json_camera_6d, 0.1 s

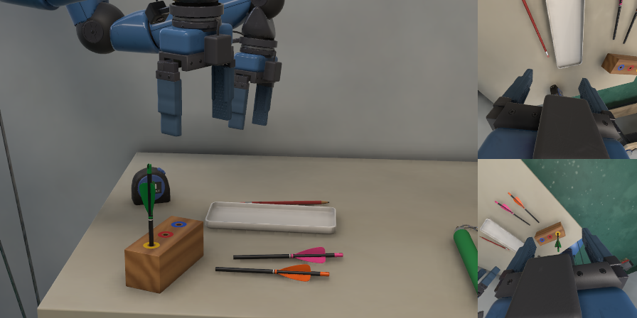R -55 -55 1067, -1 95 31, -61 24 -76, 94. L 18 -72 1478, -12 98 18, -43 11 -90, 94. Camera 558, 1 -95 -31
{"right": {"position": [-0.055, -0.055, 1.067], "rotation": [0.793, 0.193, -0.578, -0.609, 0.238, -0.757], "gripper": 0.094}, "left": {"position": [0.018, -0.072, 1.478], "rotation": [0.897, 0.183, -0.403, -0.426, 0.109, -0.898], "gripper": 0.094}}

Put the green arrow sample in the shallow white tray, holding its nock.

{"right": {"position": [-0.055, -0.055, 1.067], "rotation": [0.793, 0.193, -0.578, -0.609, 0.238, -0.757], "gripper": 0.094}, "left": {"position": [0.010, -0.057, 1.451], "rotation": [0.933, 0.215, -0.289, -0.302, 0.029, -0.953], "gripper": 0.094}}
